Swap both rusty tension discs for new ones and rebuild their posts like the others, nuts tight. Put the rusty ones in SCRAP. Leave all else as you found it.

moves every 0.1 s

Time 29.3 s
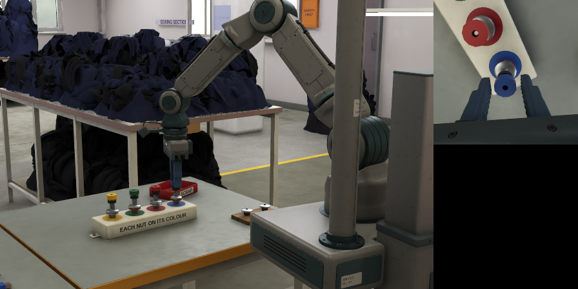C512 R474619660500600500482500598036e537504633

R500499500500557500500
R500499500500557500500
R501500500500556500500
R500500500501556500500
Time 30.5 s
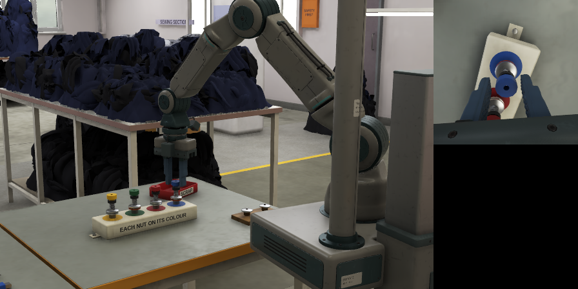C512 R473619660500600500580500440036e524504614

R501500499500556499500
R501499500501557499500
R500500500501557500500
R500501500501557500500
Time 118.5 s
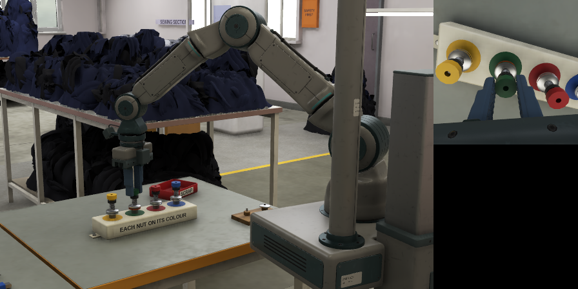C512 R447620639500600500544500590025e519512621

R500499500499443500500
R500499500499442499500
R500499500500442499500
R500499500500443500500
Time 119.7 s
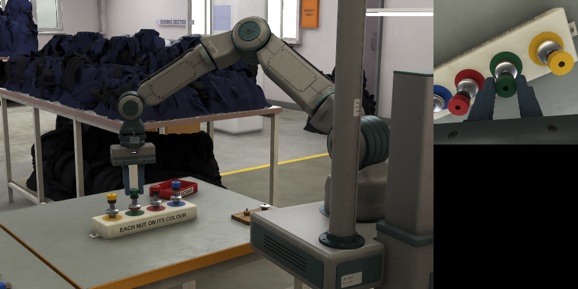C512 R447620639500600500404500471025e526520641

R500500500500442500500e506514518
R500500500499443499500
R500500500499443499500
R500500500500454500500
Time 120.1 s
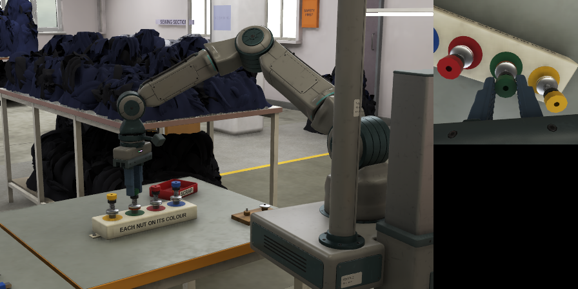C512 R448620639500600500454500411025e528526648

R500500500500475500500
hold
hold
hold
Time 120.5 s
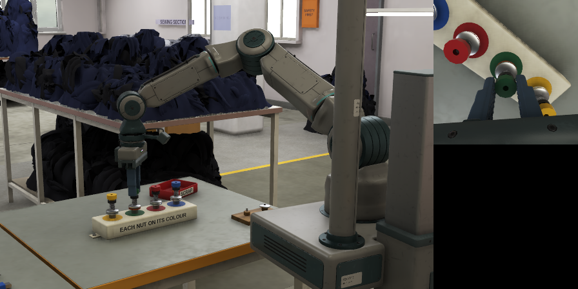C512 R448619639500600500485500401025e528527649

R500500500500501500511
hold
R500500500500500500500
hold
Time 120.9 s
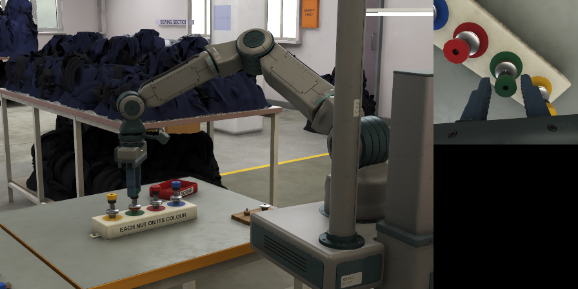C512 R447619639500600500485500401036e528527649

R501500500500512500500
R501500500500534500500
R500499500500550501500
R500499500500556501500
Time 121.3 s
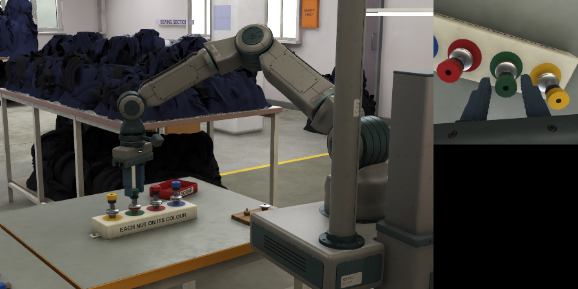C512 R447619639500600500440500420036e528524646

R500499500500558500500
R500500500500558500500
R500500500501558500500
R500500500501557500500
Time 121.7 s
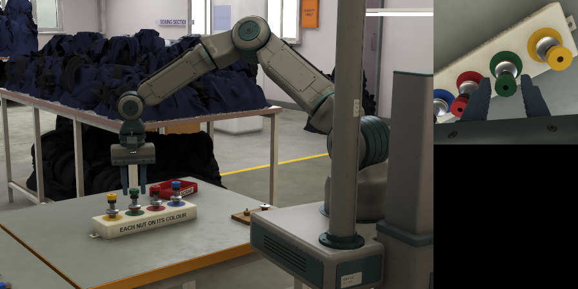C512 R447619639500600500402500479036e525519640

R500499500500557500500
R500499500500558500500
R501500500500558500500
R500500499501557500500
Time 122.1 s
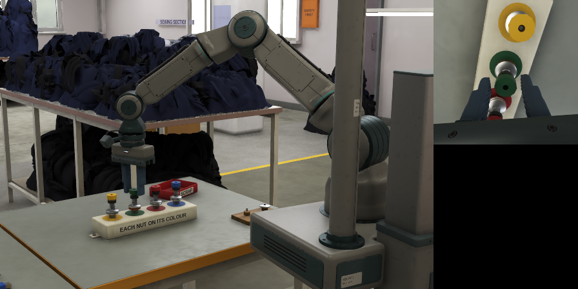C512 R447619639500600500423500564036e523515633

R500500500501557500500
R500499500500558500500e495495486
R500499500500558501500
R500500500500558500500
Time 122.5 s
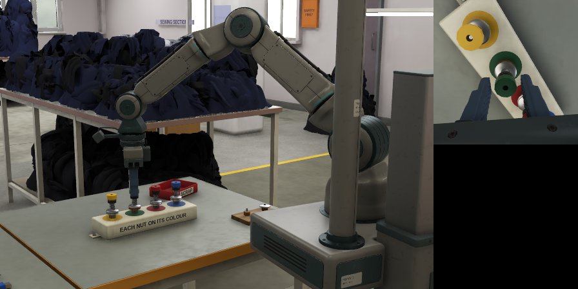C512 R447619639500600500493500600036e521513626

R500500500501557500500
R500500500501557500500
R500500500500557500500
R500500500500558500500
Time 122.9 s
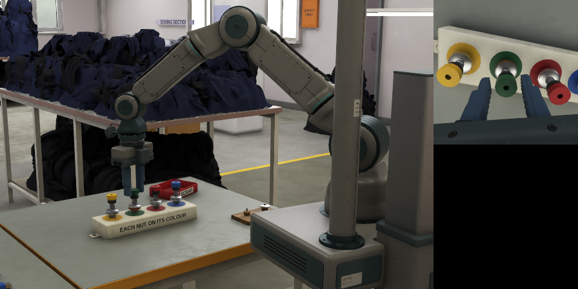C512 R447619639500600500567500574036e518512619

R500500500500558500500
R501500500501558500500
R501500500501557500500
R501500500501557500500
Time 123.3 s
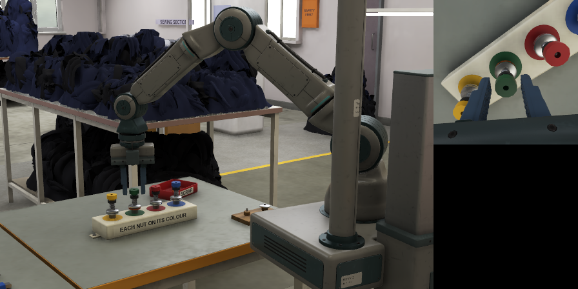C512 R447619639500600500599500513036e515511612

R500500500500557500500
R501500500500558500500
R500500500500558500500
R500500500501558500500
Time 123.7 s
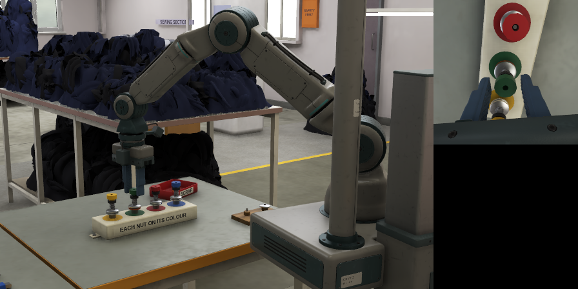C512 R447619639500600500578500437036e512512605

R500500500501557500500
R501500500501557500500
R501500500500557500500
R501500500500558500500
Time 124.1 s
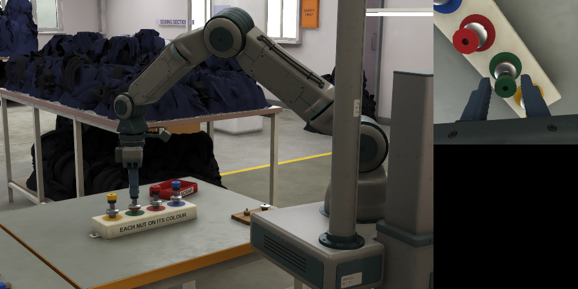C512 R447619639500600500499500400036e510513598

R500500500501546500500
R500500500501524500500
hold
hold
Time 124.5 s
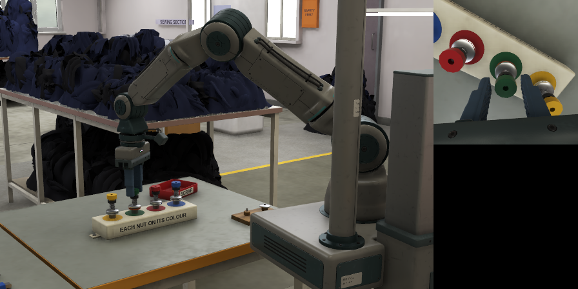C512 R447619639500600500468500405036e508515595

R500500500500500500464
R500500500
hold
hold
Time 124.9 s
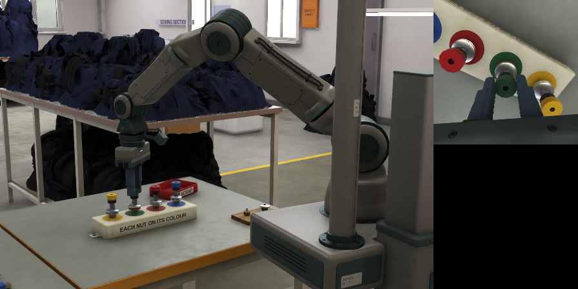C512 R447619639500600500468500405025e508515595

R500500500500487500500
R500500500500466500500
R500500500499449500500
R500500500499443500500
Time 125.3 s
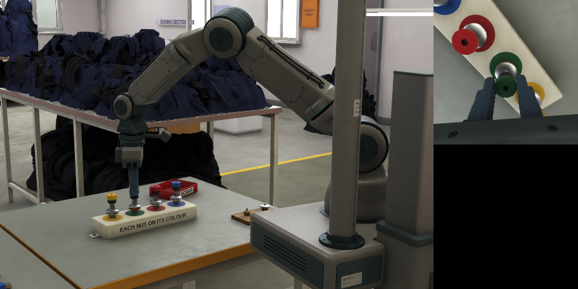C512 R447619639500600500517500401025e510513598

R500500500499443500500
R500500500499443500500
R500500500499442500500
R500500500499442500500
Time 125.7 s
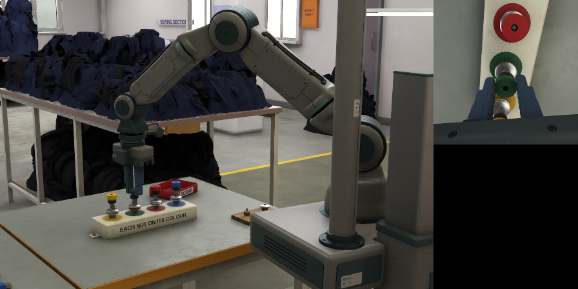C512 R447619639500600501583501444025e512512605

R500500500499443499500
R500500500499443499500
R500499500499442499500
R500499500499442499500
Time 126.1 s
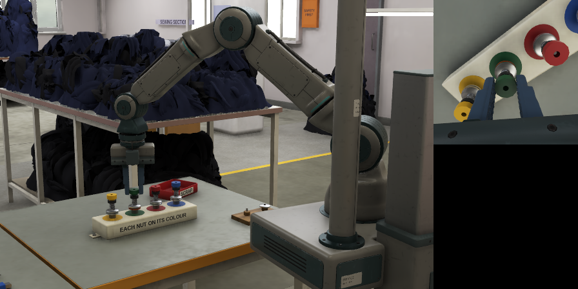C512 R447619639500600500598500521025e515511612

R500499500499442500500
R500499500499443500500
R500499500500443500500
R500499500500442500500
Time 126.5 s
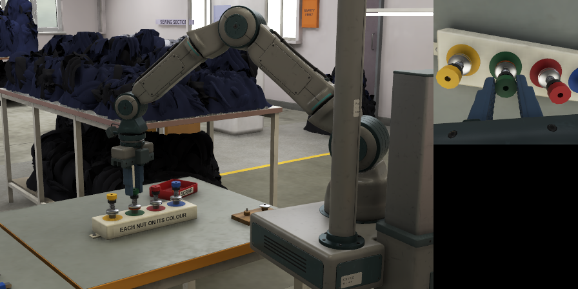C512 R447619639500600500553500585025e518511618

R500499500500442500500
R500499500500442499500e508505521
R500499500500443499500
R500499500499443500500
